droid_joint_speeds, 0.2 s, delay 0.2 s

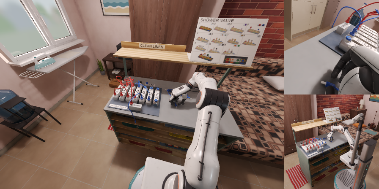R joints 9 53 60 -9 116 -152, 641 4 875, -23 -3 -97, -23 97 2, 11, tips 24 44 154, 25 90 157, 9 62 105, -14 57 94, -30 55 85. Torso joints 470. Base. Head 14 43. Camera 23 175 1541, 71 17 -69, 23 -97 0

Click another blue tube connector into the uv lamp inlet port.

[0.00, 0.00, 0.01, 0.01, -0.01, 0.00, 0.92, 0.000, 0.000, 0.000, 0.000, 0.000, 0.000, 0.000, 0.000, 0.000, 0.000, 0.000, 0.000, 0.000, 0.000, 0.000, 0.000, 0.000, 0.000, 0.00, 0.00, 0.00]
